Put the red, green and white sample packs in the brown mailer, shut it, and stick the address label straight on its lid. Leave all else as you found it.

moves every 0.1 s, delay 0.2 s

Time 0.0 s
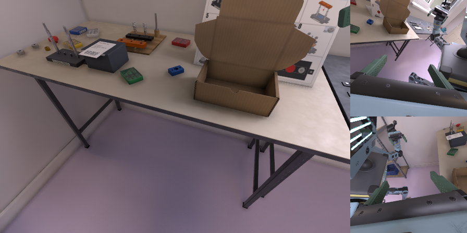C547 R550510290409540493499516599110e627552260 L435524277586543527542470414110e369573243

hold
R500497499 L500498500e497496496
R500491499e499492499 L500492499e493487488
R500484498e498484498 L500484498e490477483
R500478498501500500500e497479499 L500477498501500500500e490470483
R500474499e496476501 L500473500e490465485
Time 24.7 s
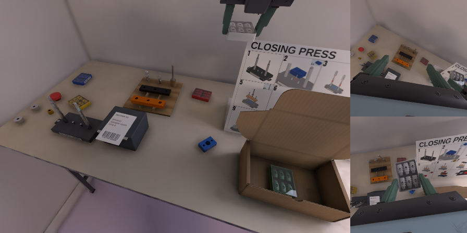C547 R534530343509587549598500482055e597512280 L475507348498574567600500503101e421507288

B473473437
B477476445
B480480453
B484484462
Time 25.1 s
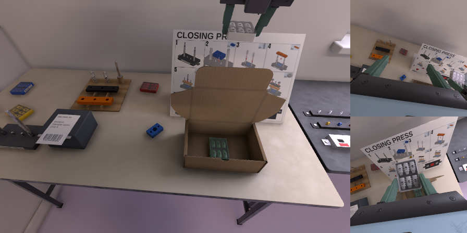C547 R534530343509587549598500482055e595512282 L475506348497574567600500504101e419507288

B488488472
B493492482
hold
hold
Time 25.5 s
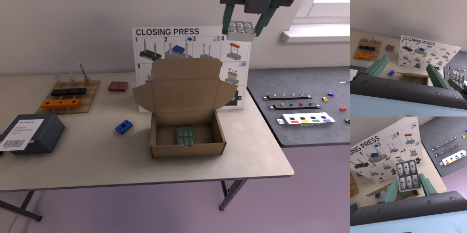C547 R534530343509587549598500482055e593512285 L475506348497574567600500504101e417507288

hold
hold
hold
hold
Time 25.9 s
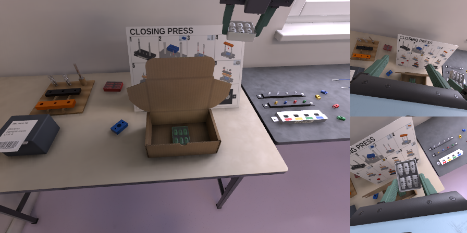C547 R534530343509587549598499482055e593512285 L475507348498574567600500503101e417507288

hold
hold
R495508489500497500490e506496496 L493510504
R490517478500494501490e512498494 L486521509
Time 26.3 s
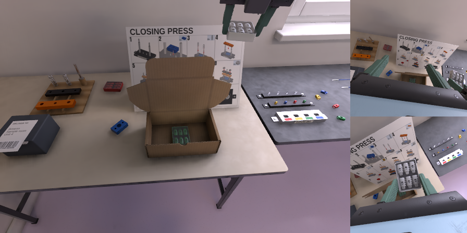C547 R534530343509587549598499482055e593512285 L475507348498574567600500503101e416507288

R485527471500492501490e514507496 L479532514
R482536470500491501500 L475538516
R479543474500491501500 L472542518
R478546482500492501500 L472541517500500499500
